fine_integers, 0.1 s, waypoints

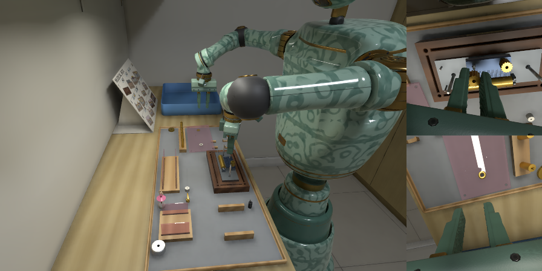R 398 -335 139, 0 0 -100, 100 -1 0, 27. L 330 -24 93, 0 1 -100, 35 94 1, 15. Base. Camera 528 703 570, -11 -86 -49, -99 11 3
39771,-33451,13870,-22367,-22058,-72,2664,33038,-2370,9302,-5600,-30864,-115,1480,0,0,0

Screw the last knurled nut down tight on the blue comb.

39771,-33315,13870,-22375,-22012,-52,2664,32941,-2472,8732,-5538,-30827,-148,703,-75,27,-3
